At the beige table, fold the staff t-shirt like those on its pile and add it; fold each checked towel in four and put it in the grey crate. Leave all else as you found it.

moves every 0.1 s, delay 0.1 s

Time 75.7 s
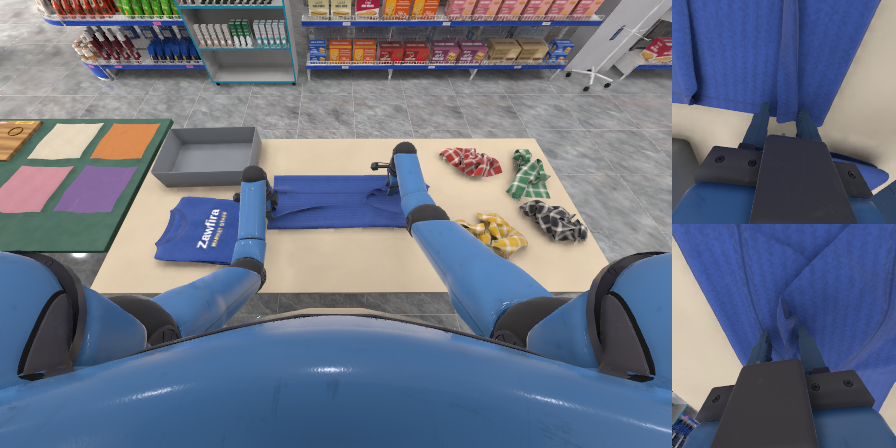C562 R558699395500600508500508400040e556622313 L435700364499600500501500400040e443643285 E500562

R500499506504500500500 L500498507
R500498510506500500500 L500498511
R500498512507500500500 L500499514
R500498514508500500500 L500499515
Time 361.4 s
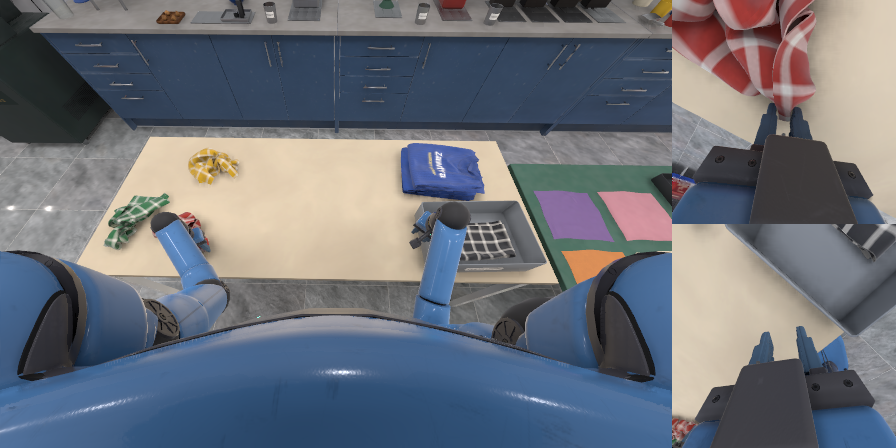C562 R574680333501597524575516436035e555653247 L368714330500600500588500547022e421645271 E500562

hold
L500500500500500500497
hold
L500500500500500500497
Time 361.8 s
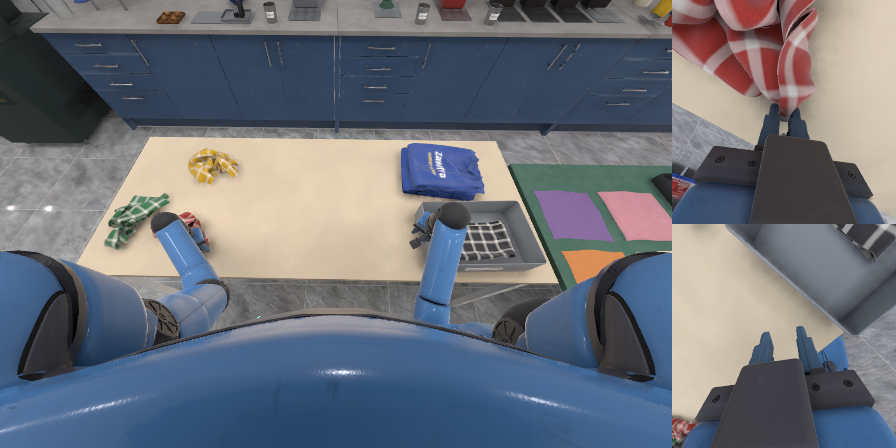C562 R574680333500597524575516436035e555653247 L368714330500600500588500547015e421645271 E500562

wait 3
L500499500500500500497
hold
L500500499
hold
L500500500
hold
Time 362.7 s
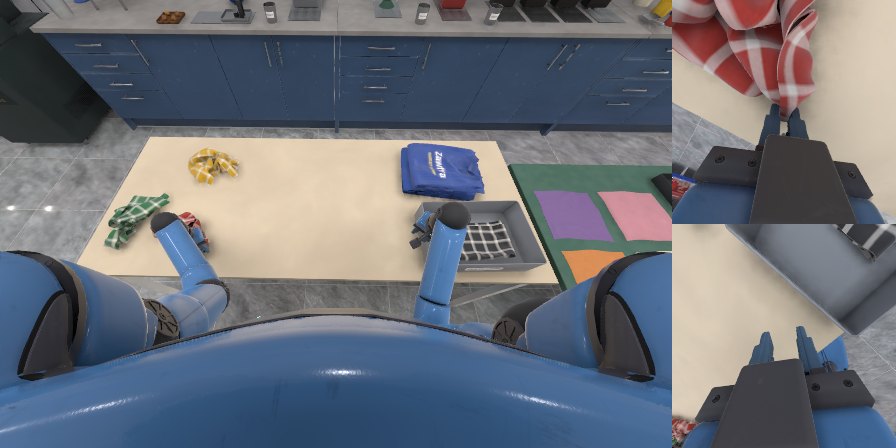C562 R574680333500597524575516436035e555653247 L368714330500600500588500547015e421645271 E500562

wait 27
L500500500500500500493
L500500500500500500493
L500499500500500500493
L500499500500500500493
L500500500500500500493
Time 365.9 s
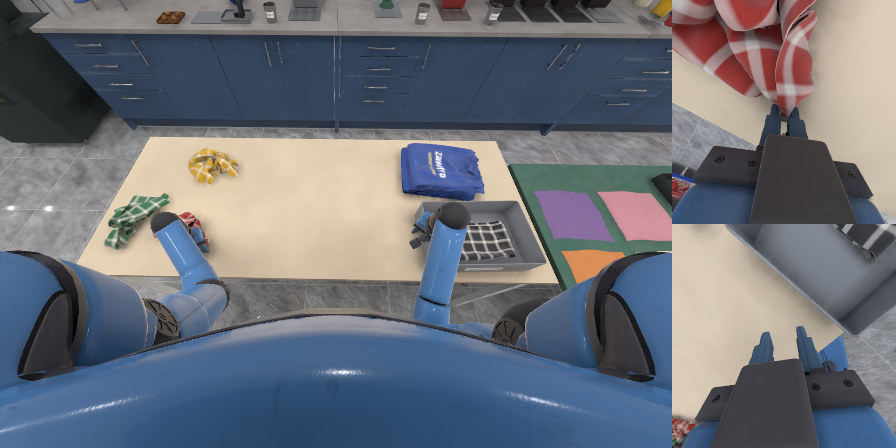C562 R574680333500597524575516436035e555653247 L368714330500600500588500547013e421645272 E500562

L500500499500500500494
hold
L500500500
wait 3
L500492500
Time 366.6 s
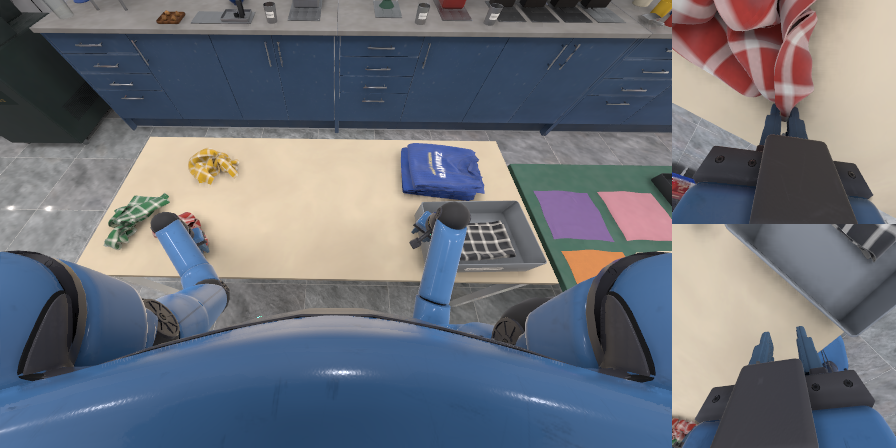C562 R574680333500597524575516436035e555653247 L368714330500600500588500547013e421645272 E500562

L500484500
L501476501
L503470502
L508470505502503502500
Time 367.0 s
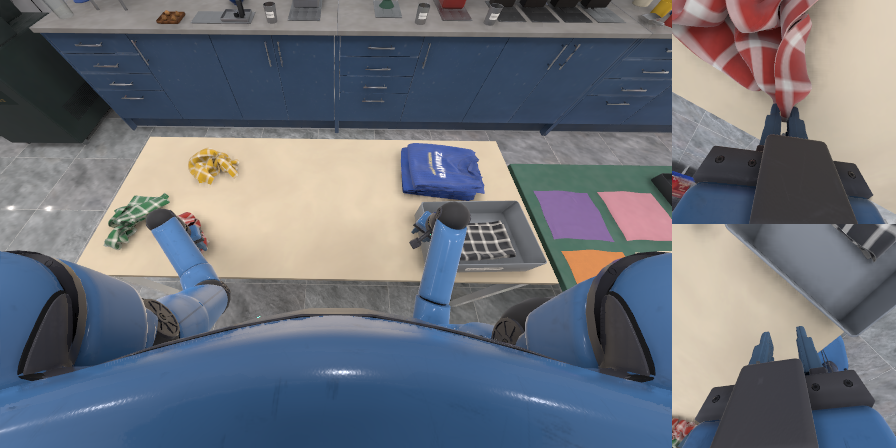C562 R574680333501597524575516436035e555653247 L368708330500600500588500547013e422645271 E500562

L515473509504506504500
L519475511505507505500
L519475510506507506500
L519475510506507506500
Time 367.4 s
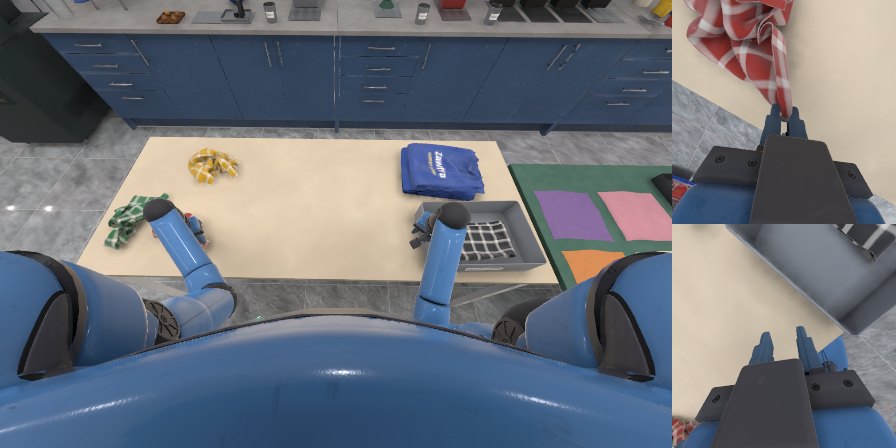C562 R574680333501597524575516436035e555653247 L373695333495600505591503541013e427647269 E500562

L519475511505507505500
L519475511505507505500
L518476511505507505500
L515481509504505504500
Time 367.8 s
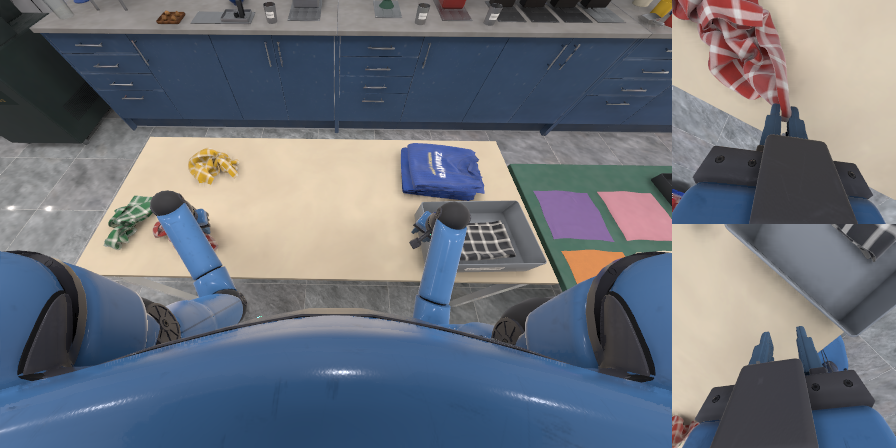C562 R574680333501597524575516436035e555653247 L382684338487598515595508531013e432649266 E500562

L511486506504504503500
L505493503
hold
hold
